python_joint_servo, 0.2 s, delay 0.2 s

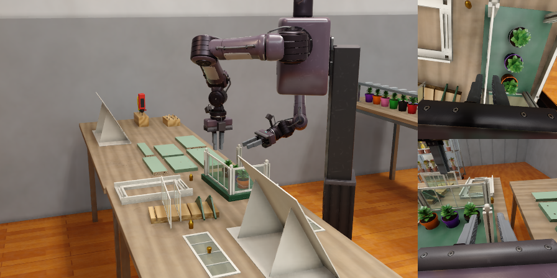R joints 6 70 -99 93 63 23 56, 294 -277 141, 78 56 -26, 59 -81 0, 34. L joints 89 -1 -117 90 -63 -2 127, 382 -54 188, 0 0 -100, -81 -58 0, 16. Torso joints 921. Base. Camera -29 1832 732, 22 -94 -26, -97 -23 -1
right.servo_j([0.107, 1.223, -1.730, 1.622, 1.108, 0.403, 0.980])
right.gripper.move(0.034)
left.servo_j([1.546, -0.018, -2.051, 1.575, -1.091, -0.031, 2.214])
left.gripper.move(0.016)
torso.move(0.921)
base.move(0.000, 0.000, 0.000)

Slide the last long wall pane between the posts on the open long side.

right.servo_j([0.106, 1.219, -1.730, 1.618, 1.109, 0.403, 0.981])
left.servo_j([1.556, -0.020, -2.046, 1.579, -1.097, -0.021, 2.219])
torso.move(0.922)
